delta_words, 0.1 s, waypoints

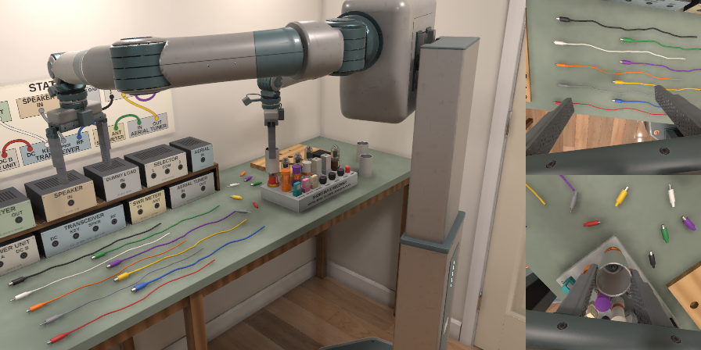R 15 576 1643, 0 100 0, 1 0 100, 50. L -467 435 1156, 0 100 0, 51 0 86, 128. Base. Camera 1577, -1 37 93, 100 3 0

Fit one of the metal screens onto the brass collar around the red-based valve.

R down 25 tipaway 0 close 10 L away 1 tipaway 0 B500500500
